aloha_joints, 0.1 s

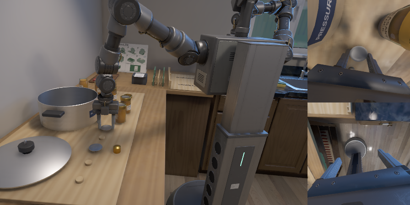R joints 139 28 -97 131 -71 43 -161, 352 -160 335, 0 0 -100, 0 -100 0, 110. L joints 34 128 -115 116 -13 6 -113, -26 647 34, 0 0 -100, -11 -99 0, 50. Torso joints 747. Base. Camera -896 619 508, 91 -20 -37, -19 -98 7
[0.602, 2.243, -2.013, 2.029, -0.234, 0.097, -1.980, 0.46, 2.433, 0.485, -1.695, 2.293, -1.233, 0.751, -2.819, 1.00, 0.747, 0.000, 0.000, 0.000]

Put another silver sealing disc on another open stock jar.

[0.592, 2.256, -2.001, 2.037, -0.238, 0.104, -1.980, 0.36, 2.433, 0.486, -1.695, 2.294, -1.233, 0.750, -2.819, 1.00, 0.747, 0.000, 0.000, 0.000]
